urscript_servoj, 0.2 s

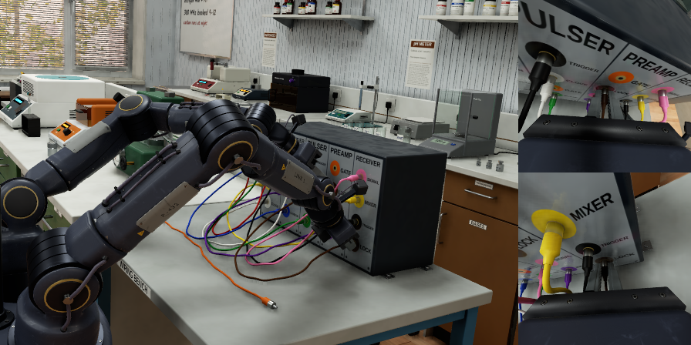R joints 8 39 16 83 -35 15 -149, 697 -156 62, 71 27 -65, 1 -93 -38, 12. L joints -4 57 54 63 -86 53 -110, 697 -57 166, 71 -26 -65, 0 -93 37, 12. Torso joints 437. Base. Camera -159 -1134 496, 52 83 -22, 85 -52 7
servoj([0.1362, 0.6882, 0.2789, 1.4540, -0.6104, 0.2612, -2.5972]) # right
rq_move(228) # right
servoj([-0.0692, 0.9889, 0.9339, 1.1038, -1.4928, 0.9301, -1.9185]) # left
rq_move(228) # left
set_torso([0.437])
set_base([0.000, 0.000, 0.0000])

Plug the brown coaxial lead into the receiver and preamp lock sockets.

servoj([0.1394, 0.6811, 0.2829, 1.4634, -0.6087, 0.2623, -2.5988]) # right
rq_move(198) # right
servoj([-0.0683, 0.9880, 0.9343, 1.1051, -1.4914, 0.9316, -1.9186]) # left
rq_move(204) # left
set_base([0.000, 0.000, -0.0003])
